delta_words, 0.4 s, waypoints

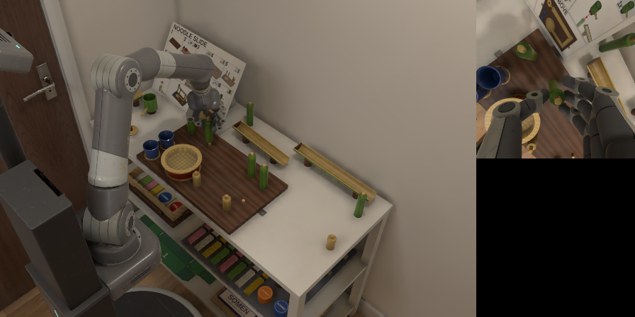R -112 1231 1393, 7 98 18, 99 -9 12, 24, tips 0 -23 175, 30 19 177, 0 24 178, -30 18 177. Base. Camera 1371, 0 71 70, 100 0 0

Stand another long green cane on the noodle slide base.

R down 5 away 1 tipaway 0 close 15t500505498i500500500m500494498r500499500 B500500500
